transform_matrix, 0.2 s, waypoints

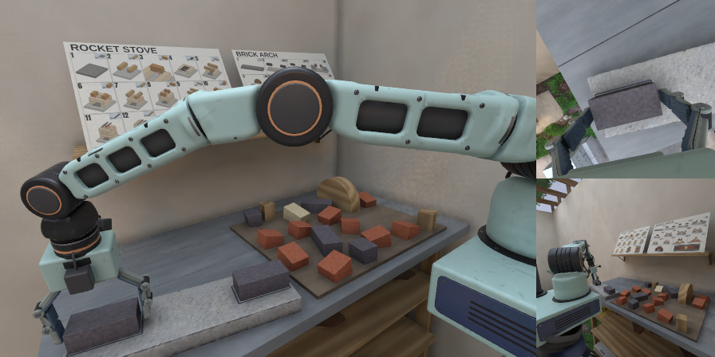R 468 560 835, 16 -3 -99, -20 -98 0, 130. Base. Camera -68 524 1222, 81 -51 -27, -54 -84 -5
matrix: 0.967 -0.200 0.158 0.468 -0.197 -0.980 -0.034 0.560 0.162 0.001 -0.987 0.835; gripper: 0.130
base: 0.000 0.000 0.000

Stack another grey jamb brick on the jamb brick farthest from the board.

matrix: 0.967 -0.200 0.159 0.465 -0.197 -0.980 -0.032 0.560 0.162 0.000 -0.987 0.860
